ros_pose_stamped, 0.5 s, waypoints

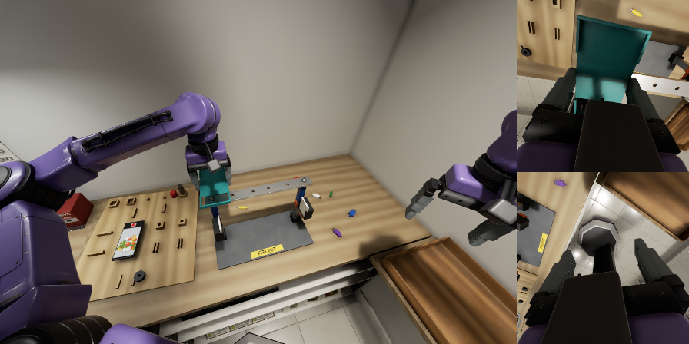R 407 -288 357, 0 0 -100, -34 -94 0, 94. L 460 232 293, 0 1 -100, 46 -89 -1, 79. Base. Camera 130 19 683, 71 17 -69, 23 -97 0
right_pose: {position: {x: 0.4066, y: -0.2882, z: 0.3569}, orientation: {x: 0.985, y: -0.173, z: 0.002, w: 0.001}}
right_gripper: {position: 0.0940}
left_pose: {position: {x: 0.4604, y: 0.2317, z: 0.2932}, orientation: {x: -0.972, y: -0.237, z: 0.001, w: 0.004}}
left_gripper: {position: 0.0788}
base: {forward: 0.0000, left: 0.0000, turn_left: 0.000}

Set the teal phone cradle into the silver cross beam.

right_pose: {position: {x: 0.4064, y: -0.2884, z: 0.3575}, orientation: {x: 0.985, y: -0.173, z: 0.002, w: 0.001}}
left_pose: {position: {x: 0.5043, y: 0.1168, z: 0.2752}, orientation: {x: -0.969, y: -0.245, z: 0.000, w: 0.000}}
left_gripper: {position: 0.0688}
